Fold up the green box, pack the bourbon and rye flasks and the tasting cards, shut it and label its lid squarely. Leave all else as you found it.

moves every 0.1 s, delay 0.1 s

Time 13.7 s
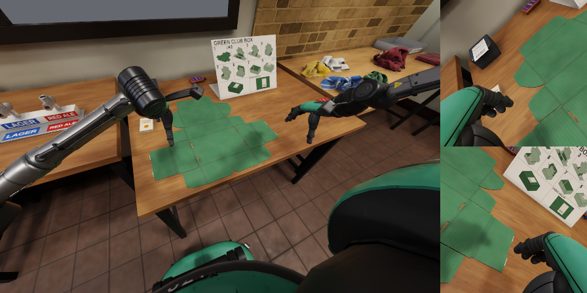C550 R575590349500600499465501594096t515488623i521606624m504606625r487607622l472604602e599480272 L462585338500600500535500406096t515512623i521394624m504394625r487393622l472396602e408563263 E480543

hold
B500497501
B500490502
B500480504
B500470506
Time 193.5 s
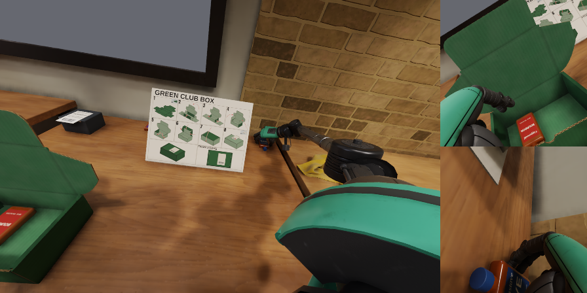C535 R577608430512587549406495533056t515505625i523573625m506579625r490542556l478541551e587547321 L386569263518595525498525403096t515512623i523396625m506394625r490460566l479461560e401542149 E459526

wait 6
Rt499523499m500490498r500501499
hold
hold
hold
hold
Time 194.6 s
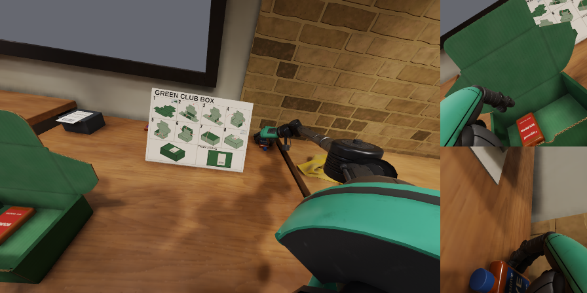C535 R577608430512587549406495533056t514505625i523573625m506579625r490543556l478541551e587547321 L386569263518595525498525403096t515512623i523396625m506394625r490460566l479461560e401542149 E459526

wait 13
Rt501523499
hold
R501500496500502499500
R500498489500505499500
R500497482500507500500
R499498477500509500500
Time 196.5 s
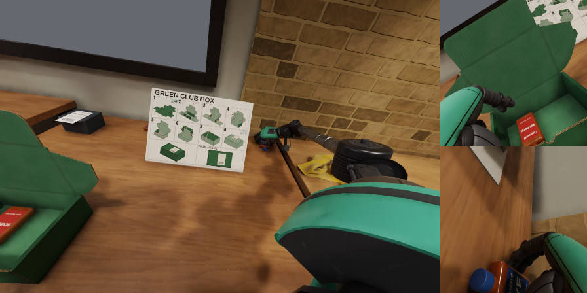C535 R577608427515586548407496536056t514505625i524573625m506579625r490543556l478541551e592544318 L386569263518595525498525403096t515512623i523396625m506394625r490460566l479461560e401542149 E459526

R498499477500510500500
R498502479500509500500
R499502486500506501500
hold
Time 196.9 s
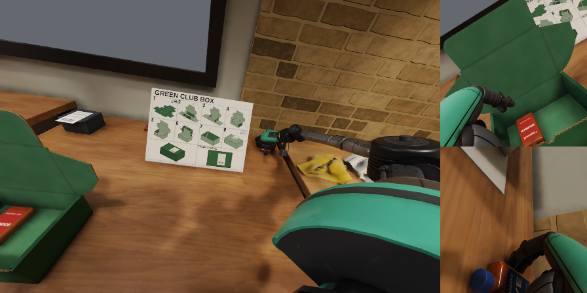C535 R577608417521586546413495549056t514505625i524573625m506578625r490543556l478541551e602534309 L386569263518595525498525403096t515512623i523396625m506394625r490460566l479461560e401542149 E459526

R500501499
Rt502523499
hold
Rt502519499i499489497m500492498
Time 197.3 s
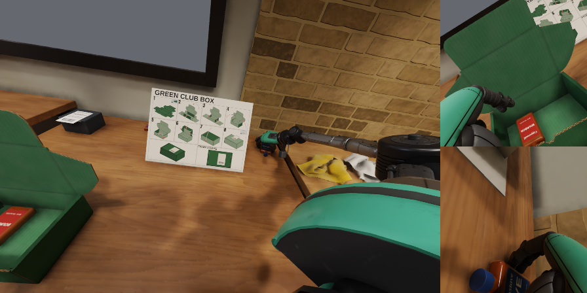C535 R577608417521586546414495550056t515505625i524573625m506578625r490543556l478541551e602534309 L386569263518595525498525403096t515512623i523396625m506394625r490460566l479461560e401542149 E459526

Rt500507500i500496499m500497499
Rt499500500i500501500m500501500
Rt499499500m500502500
Rt499499500i500502500m500502500
Rt499499500i500503500m500503500
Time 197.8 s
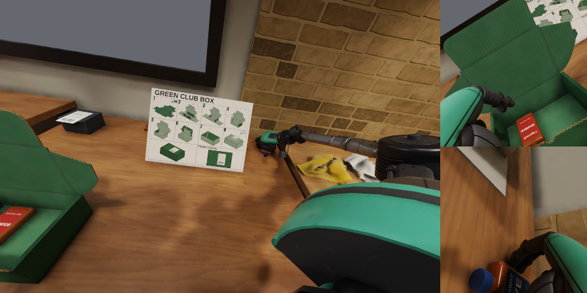C535 R577608417521587545414495550060t515501624i523574625m507580625r490543556l478541551e602534309 L386569263518595525498525403096t515512623i523396625m506394625r490460566l479461560e401542149 E459526

Rt499496500i500507500m500506500r500500501l500500501
Rt500494500i501515500m500509500r500498504
Rt500497500i501520499r500499503l500498505
Rt501501500i501517499r500498506l500499503
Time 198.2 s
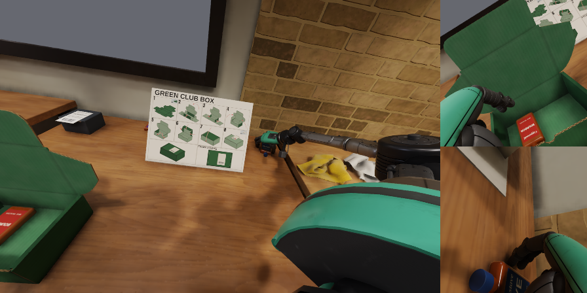C535 R577608416521587545414495550075t514497624i524585625m507588625r490542558l478541552e602534309 L386569263518595525498525403096t515512623i523396625m506394625r490460566l479461560e401542149 E459526

Rt501504500i500507500r500499505l501498504
Rt500504500i500497501m500501500r500500504l501498503
Rt500504500i500494501r500500502l501499503
Ri500495500r500500502
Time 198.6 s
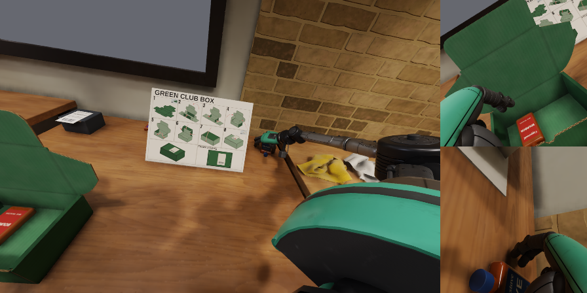C535 R577608417521587545414495550075t515501624i524593625m507590625r490541564l479538558e602534309 L386569263518595525498525403096t515512623i523396625m506394625r490460566l479461560e401542149 E459526

hold
Rm500499500l500501501
Rt500508500i500497500m500496500l500501500
Rt500501500i500500501m499500500r500500501l500500501
R500500500500499499500i500501500m500501500
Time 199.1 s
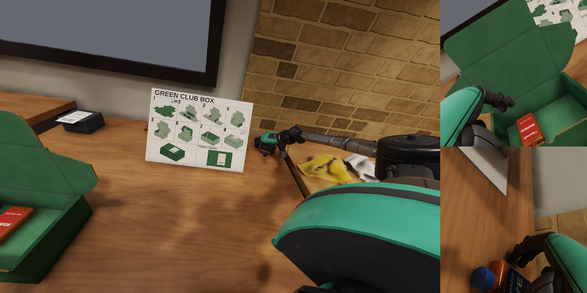C535 R577608417521587545414495550068t515505624i524589625m507588625r490540565l479539559e602534309 L386569263518595525498525403096t515512623i523396625m506394625r490460566l479461560e401542149 E459526

R502500502499495499500m500502500
R503499504499490499500
R504499505499487498500
R504499505500486498500
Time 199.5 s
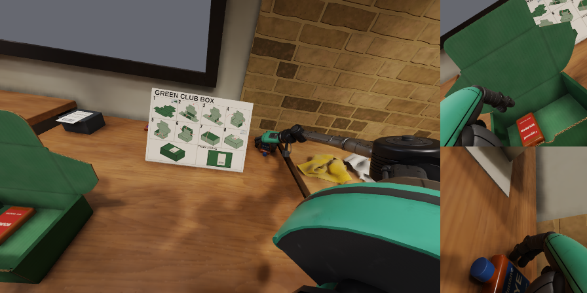C535 R578608418517587547408498539072t515503624i524591625m506590625r490540566l479539560e600537311 L386569263518595525498525403096t515512623i523396625m506394625r490460566l479461560e401542149 E459526

R505499505500487498500
R504499505499488498500
R502499503499492499500
R501499501
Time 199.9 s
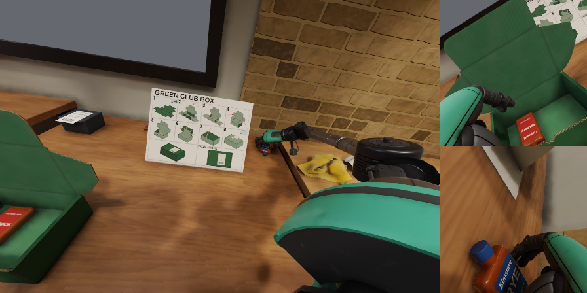C535 R579607420512587548403500524072t515503624i524591625m506590625r490540566l479539560e597540314 L386569263518595525498525403096t515512623i523396625m506394625r490460566l479461560e401542149 E459526

hold
hold
Ri500498500m500499500
Rt500505500i500494500m500495500
Ri500494500
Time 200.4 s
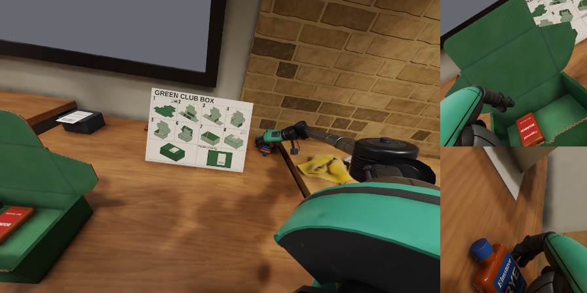C535 R579607420511587548403500523071t515503624i524589625m506589625r490540566l479539560e596540315 L386569263518595525498525403096t515512623i523396625m506394625r490460566l479461560e401542149 E459526

Rt500505500i500494500m500495500
Rt500504500i500494500m500495500
Rt500504500i500495500m500495500
Rt500504500i500495500m500495500
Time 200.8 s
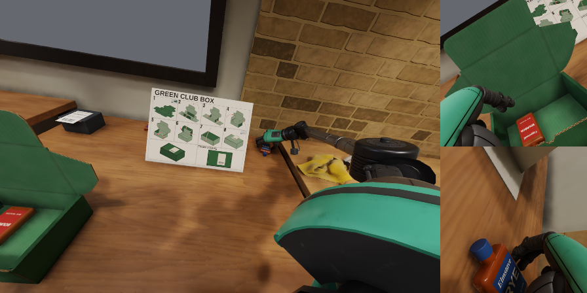C535 R579607420511587548403500523057t515509624i524582625m506582625r490540566l479539560e596540315 L386569263518595525498525403096t515512623i523396625m506394625r490460566l479461560e401542149 E459526

Rt500499500i500500501m500495500
Rt500504500i500498500m500498500
Rt501515499i499494499m500495499r500500498l500501498
Rt502525497i499489499m500491498r500500497l501500497
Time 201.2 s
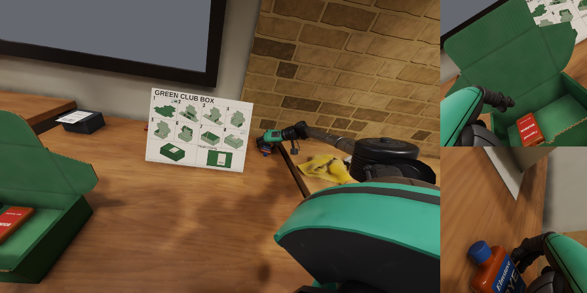C535 R579607420511587548403500523055t515510624i524580625m506579625r490540566l479539560e596540315 L386569263518595525498525403096t515512623i523396625m506394625r490460566l479461560e401542149 E459526

Rt502526496i499488498m500490497l501500497
Rt502526495i499486498m500487497r500500497l501500497
Rr500500497
Rr500500497l500500498
Rr500500497l500500498
hold
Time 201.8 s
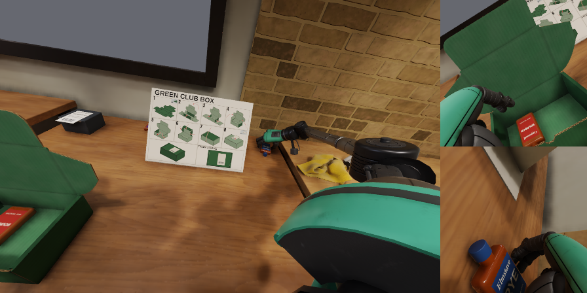C535 R579607420511587548403500523052t515512624i524579625m507579625r491540560l479539554e596540315 L386569263518595525498525403096t515512623i523396625m506394625r490460566l479461560e401542149 E459526

Rt501526496r500501497l500501498
hold
hold
Rr499501499l500501499
hold
hold
Rm499488497r500501499l500501499
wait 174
R500488496 L500500496
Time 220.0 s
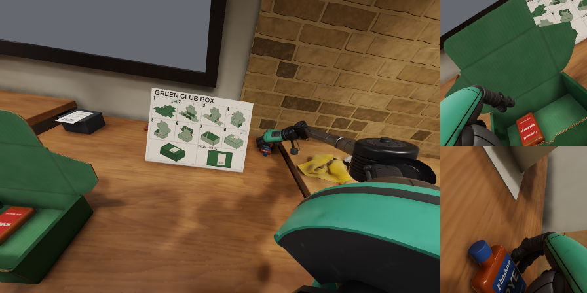C535 R579607420511587548403500523052t515512624i524579625m506579625r490543556l478542551e596540315 L386569263518595525498525403096t515512623i523396625m506394625r490460566l479461560e401542149 E459526

R499477491500499500500 L500500493
R497469486500498502500 L500499491
R494469480500495505500 L499499491
R487470470500489510500 L499500491
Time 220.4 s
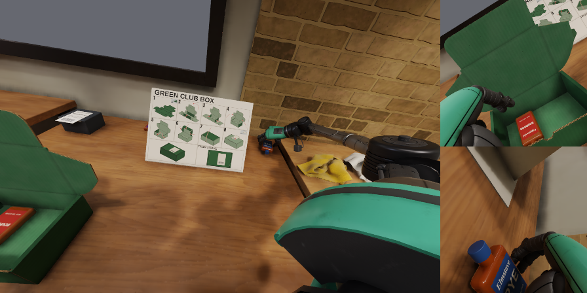C535 R578598415509587549402498521052t515512624i524579625m506579625r490543556l478542551e602534309 L385569260518595525498525403096t515512623i523396625m506394625r490460566l479461560e403537146 E459526

R481471460500483514500e518489476 L499500491
R478471456499480517500e517500475 L500500491
R478472455499479518500e515509477 L500500491
R477473455499479518500e512513481 L499499492
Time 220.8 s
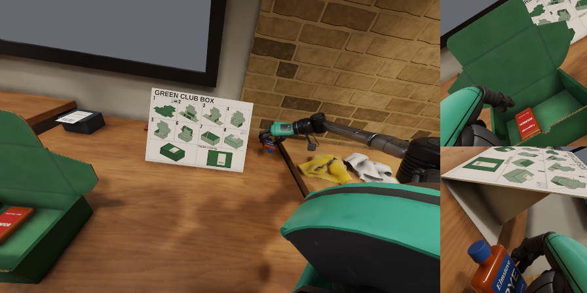C535 R569586399479586547402478497052t515512624i524579625m506579625r490543556l478542551e609533298 L385569256518595525498525403096t515512623i523396625m506394625r490460566l479461560e405530144 E459526

R477474456499480518500e510519483 L499500492
R476474456499480517500e508524484 L499500492
R475473456499479517500e505527488 L499499492
R472475455499480515500e502530489 Le503496497
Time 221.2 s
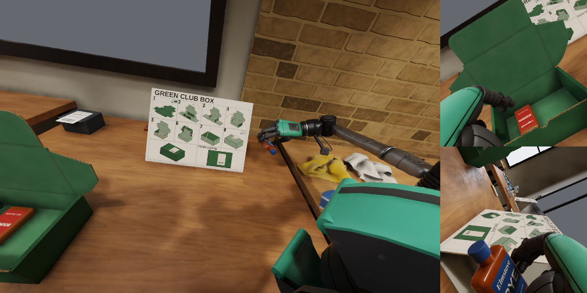C535 R558574379447577536416455470052t515512624i524579625m506579625r490543556l478542551e613542291 L385569253518595525498525403096t515512623i523396625m506394625r490460566l479461560e408526141 E459526

R468476455500481513500e500532490
R462480455501484508500e499531488
R457485457502488503500e501520486
R452490460503493497500e503507487
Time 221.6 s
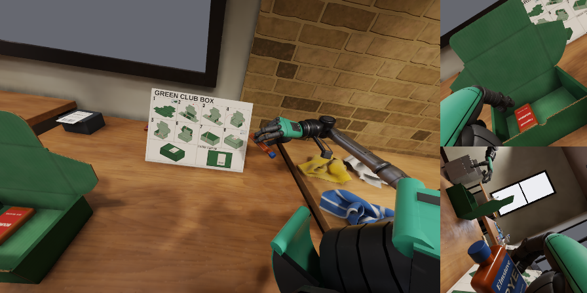C535 R543565359429567521433444451052t515512624i524579625m506579625r490543556l478542551e614553285 L385569252518595525498525403096t515512623i523396625m506394625r490460566l479461560e408526141 E459526

R449495463504497491500e503499492 L500500499
R445500467506502486500
R442505471507506482500t500526495
R441507474508508480500
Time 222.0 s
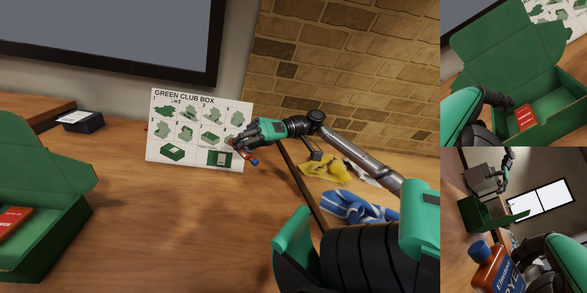C535 R521565344440576525426459447052t515512624i524579625m506579625r490543556l478542551e615550283 L385569252518595525498525403096t515512623i523396625m506394625r490460566l479461560e408525141 E459526

R441509476508509478500
R440511477509510477500
R443510478509509480500
R463504486506506489500
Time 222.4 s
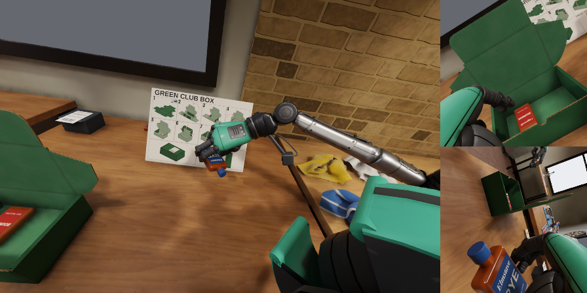C535 R498570335472587541411493455052t513512624i524579625m506579625r490543556l478542551e607538302 L385569252518595525498525403096t515512623i523396625m506394625r490460566l479461560e408525141 E459526

R485500495t503526496
hold
R501499499
hold
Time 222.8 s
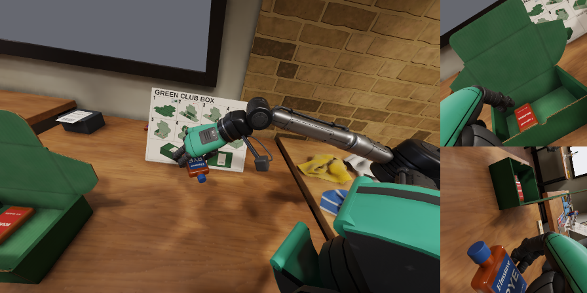C535 R492570333479587545409500458052t514512624i524579625m506579625r490543556l478542551e604537306 L385569252518595525498525403096t515512623i523396625m506394625r490460566l479461560e408525141 E459526

hold
hold
R499499500
hold
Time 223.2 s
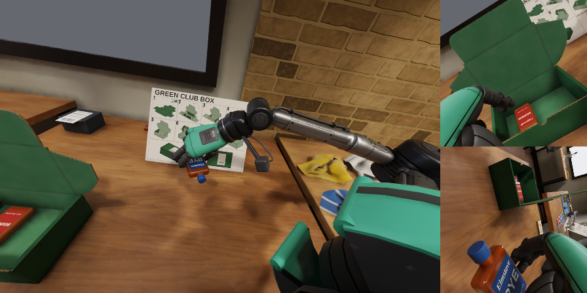C535 R492570332479587545409500458052t514512624i524579625m506579625r490543556l478542551e604537306 L385569252518595525498525403096t515512623i523396625m506394625r490460566l479461560e408525141 E459526

R500500500
hold
hold
hold
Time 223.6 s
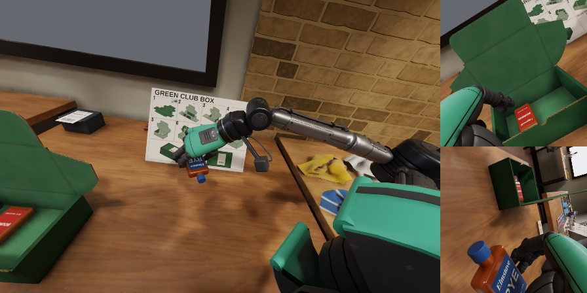C535 R492570333479587545409500458052t514512624i524579625m506579625r490543556l478542551e604537307 L385569252518595525498525403096t515512623i523396625m506394625r490460566l479461560e408525141 E459526

E512502
E538508
E572515
E602521
E618525
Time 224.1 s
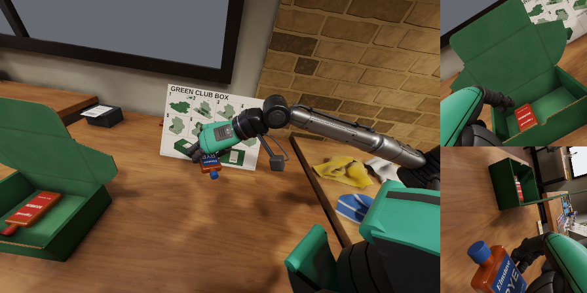C538 R510569333487587548403500475052t514512624i524579625m506579625r490543556l478542551e616536287 L391568273522595521481525405096t515512623i523396625m506394625r490460566l479461560e394524160 E469528

E616524
E596520
E562513
hold
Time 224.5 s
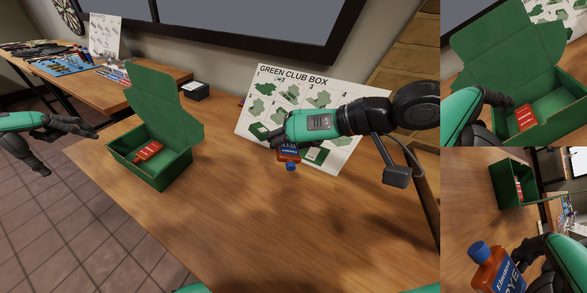C545 R552567321508587549401500517052t514512624i524579625m506579625r490543556l478542551e630533236 L418566315529595510444525421096t515512623i523396625m506394625r490460566l479461560e374522210 E494533

hold
hold
hold
hold
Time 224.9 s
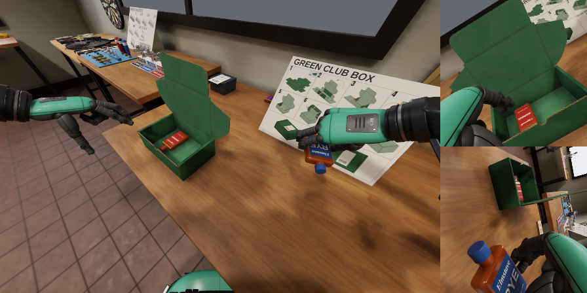C547 R561567315513587548404500527052t514512624i524579625m506579625r490543556l478542551e630533223 L428565324530595507436525428096t515512623i523396625m506394625r490460566l479461560e373522224 E500534

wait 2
B500502499
B501507494
B503515487
B504523481
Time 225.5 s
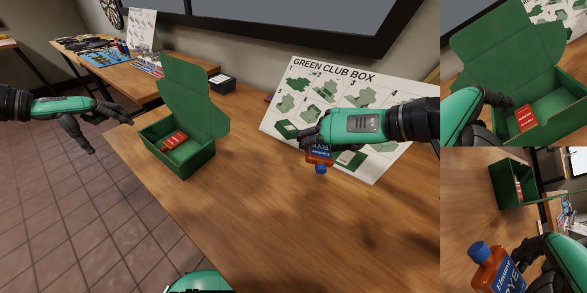C547 R561567315513587548404499527052t514512624i524579625m506579625r490543556l478542551e629533223 L427565324530595507436525428096t515512623i523396625m506394625r490460566l479461560e372522225 E500534

B505531475
Rt503526495 B507538469
B508545463
B509550458
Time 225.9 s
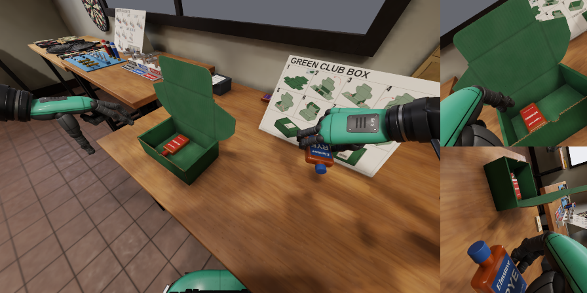C547 R561567315513587548404499527052t515512624i524579625m506579625r490543556l478542551e629533223 L428565324530595507436525428096t515512623i523396625m506394625r490460566l479461560e373522225 E500534

B511555454
L499500500 B512559450
B513563447
B514566445
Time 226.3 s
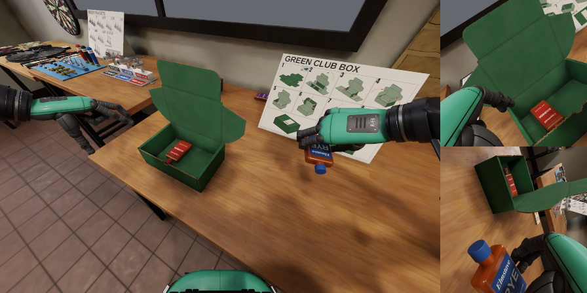C547 R561567315513587548404500527052t515512624i524579625m506579625r490543556l478542551e629533223 L428565324530595507436525428096t515512623i523396625m506394625r490460566l479461560e373522225 E500534

B514568443
B514568442
B514568443
B514567444
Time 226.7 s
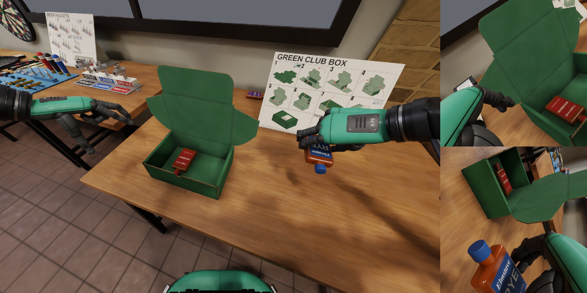C547 R561567315513587548404500527052t515512624i524579625m506579625r490543556l478542551e630533223 L428565324530595507436525428096t515512623i523396625m506394625r490460566l479461560e373522225 E500534

B513565445
B512562448
B511559451
B510554455
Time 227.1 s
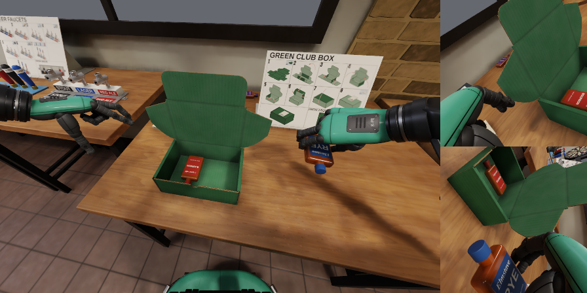C547 R561567315513587548404500527052t515512624i524579625m506579625r490543556l478542551e630533223 L428565324530595507436525428096t515512623i523396625m506394625r490460566l479461560e373522224 E500534

B509548459
B508542465
B507536470
B505529476
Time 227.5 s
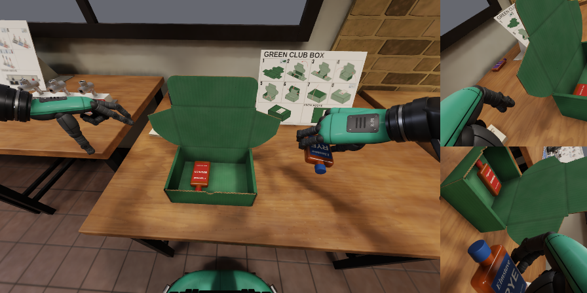C547 R561567315513587548404500527052t515512624i524579625m506579625r490543556l478542551e630533223 L428565324530595507436525428096t515512623i523396625m506394625r490460566l479461560e374522224 E500534

B503521482
B502513489
hold
hold
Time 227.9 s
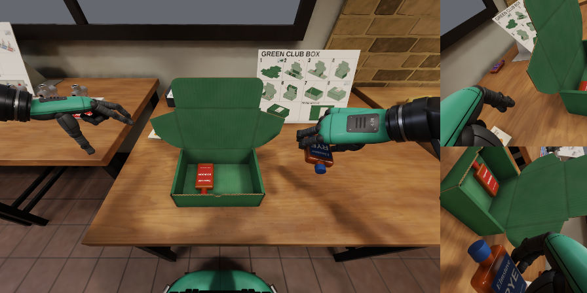C547 R561566315513587548404500527052t515512624i524579625m506579625r490543556l478542551e630533223 L428565324530595507436525428096t515512623i523396625m506394625r490460566l479461560e374522224 E500534

hold
Rt501526496
hold
hold
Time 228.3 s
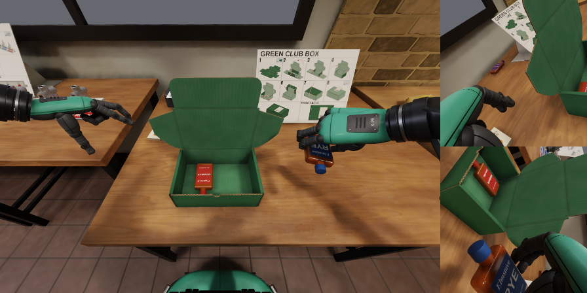C547 R561567315513587548404500527052t515512624i524579625m506579625r490543556l478542551e630533223 L428565324530595507436525428096t515512623i523396625m506394625r490460566l479461560e373522224 E500534

R500499500
hold
hold
hold
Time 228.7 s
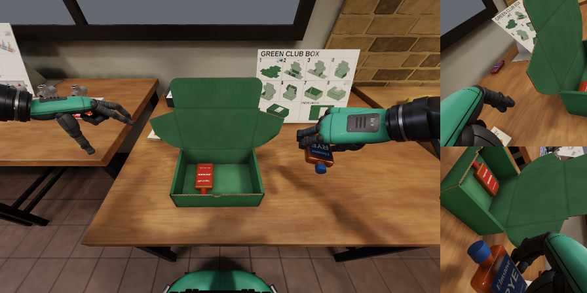C547 R561567315513587548404500527052t515512624i524579625m506579625r490543556l478542551e629533223 L428565324530595507436525428096t515512623i523396625m506394625r490460566l479461560e373522224 E500534

hold
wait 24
R474502501500496500500
R447504502500492500500
R434506502500490499500
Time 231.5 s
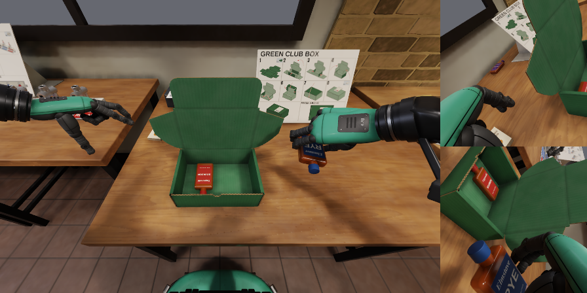C547 R550568316510587549402500521052t515512624i524579625m506579625r490543556l478542551e629532232 L428565324530595507436525428096t515512623i523396625m506394625r490460566l479461560e373522225 E500534

R435506502500490500500
R435505502500489500500e480495564
R437506502500490500500e475495562
R440511502501491500500e472499556
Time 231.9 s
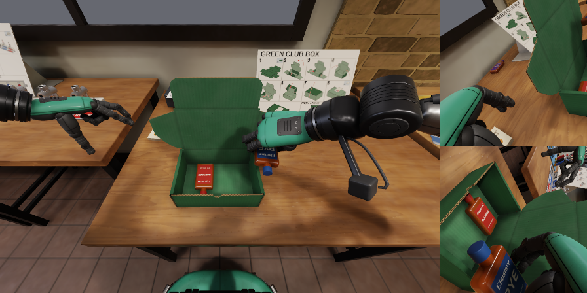C547 R523570317504587549400501507052t515512624i524579625m506579625r490543556l478542551e621530259 L428565324530595507436525428096t515512623i523396625m506394625r490460566l479461560e373522224 E500534

R447521501501492501500e469505547
R467535501500494501500
R488548500
R500556499
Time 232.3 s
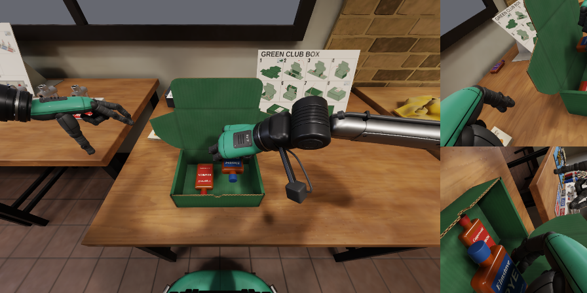C547 R508585317500587549400500498052t515512624i524579625m506579625r490543556l478542551e612535272 L428565324530595507436525428096t515512623i523396625m506394625r490460566l479461560e373522224 E500534

R502554499
R501540500
R500524500e498509501
R500511500e499502501
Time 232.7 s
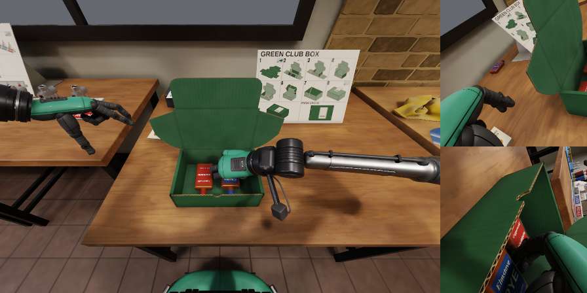C547 R508602317499587550400500498052t515512624i524579625m506579625r490543556l478542551e611543272 L428565324530595507436525428096t515512623i523396625m506394625r490460566l479461560e373521224 E500534

hold
hold
hold
hold
hold
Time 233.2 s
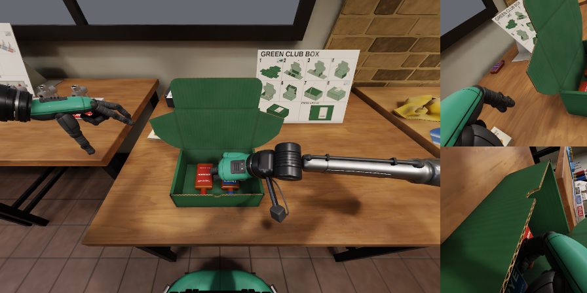C547 R508603317499587550400499498052t515512624i524579625m506579625r490543556l478542551e611543273 L428565324530595507436525428096t515512623i523396625m506394625r490460566l479461560e373522224 E500534

hold
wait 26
Rt501520498i500490499m500491499 L503508515506508504500t500493502i501503501m500504501
Rt500507500i500497500m500497500 L504516531511515508500t500490501i501509500m500509500
Rt500499500i500501500m500501500 L504520538513517510500i500511500m500512500
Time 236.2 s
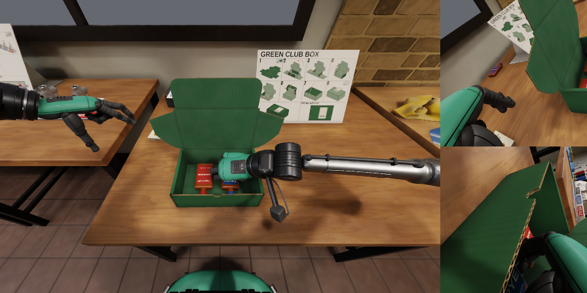C547 R508603317499587550400499498053t515511625i524579625m506579625r490543556l478542551e611543273 L428568330525596511427527437092t515506624i524400626m506399625r490460566l479461560e373534232 E500534

R500497500t500499500 L504520538513517510500t500495500i500505499m500505500
R501478500t500499500i500502500m500502500 L505519537514518510500t500496500i500502500m500505500
R500457500t500499500i500503500m500502500 L506519536514518511500t501491501i500504501m500504500r500500499l500500499
R500447500t500496500i500506500m500506500r500499501l500499501 L506518536514518511500t500498500i500502500m500502500r500500501l501500500
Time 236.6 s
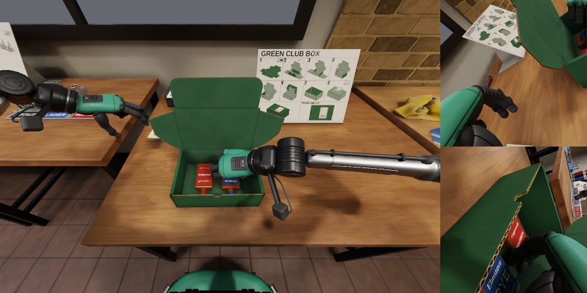C547 R508594317499587550400500498058t515509625i524582625m506581625r490543556l478542551e612539272 L429577346516596525410524464076t515498625i524408626m506407625r490460566l478461559e380555250 E500534

R504447499499501501500t500494500i500508500m500508500r500497503 L505519536514517510500r500500501
R519453499496505505500t500496500r500498506l501498505 L505520537514517510500
R536461497493509510500l501499504 L505519536514518510500t500501500i500499500
R549469496491513515500r500500503l501499506 L505518536514518511500
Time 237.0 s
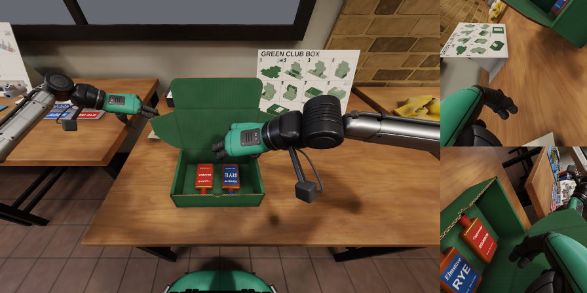C547 R513576317497588547400495503070t514504625i524589625m506589625r490540560l478540554e616533268 L431585361511592538402516490076t515499624i524408625m506407625r490460566l479461560e389560261 E500534

R555476495489515517500r500500502 L504517533513516510500
R558479495488515517500r500500502l500499503 L502511521508510506500
R558479496488515517500r500500502 L500504507
R556481499488515516500r500500502l500500501 L499500500501500501500
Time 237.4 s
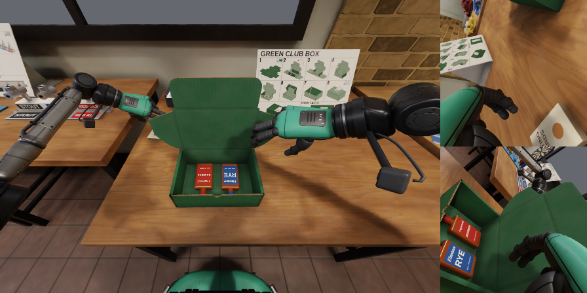C547 R536565314483592534407474526070t514504625i524589625m506589625r490540564l479539559e628532241 L432590373510587549401505511076t515499624i524408625m506407625r490460567l479461560e399561274 E500534

R553485505487516515500r500500502
R548493517485517512500
R541501529483516509500
R530510542482515506500
